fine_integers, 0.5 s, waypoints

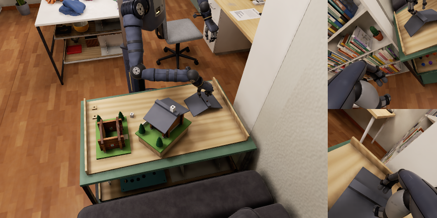R 543 -237 106, 0 0 -100, 70 71 0, 35, tips 15 22 124, 24 72 126, 6 72 126, -10 40 66, -21 39 60. L 419 220 217, 0 0 -100, -86 51 0, 24, tips 15 -27 124, 24 -66 125, 6 -66 125, -10 -40 66, -21 -39 60. Base. Camera 761 -1305 1144, -28 61 -74, 91 42 -1
54259,-23684,10570,11926,29035,-54,3458,1480,2207,12435,2409,7168,12575,601,7164,12557,-965,4007,6582,-2134,3916,5971,41936,22037,21658,-15564,27286,-3,2386,1471,-2720,12416,2378,-6609,12508,623,-6605,12505,-965,-3989,6598,-2145,-3933,5960,0,0,0

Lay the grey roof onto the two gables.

54663,-23417,10282,11926,29036,-55,3464,1487,2181,12440,2413,7183,12578,600,7159,12560,-967,4008,6587,-2115,3917,5981,41887,22015,21686,-15528,27293,10,2400,1484,-2745,12415,2376,-6613,12506,620,-6609,12502,-969,-3989,6577,-2088,-3948,5903,0,-6,-3
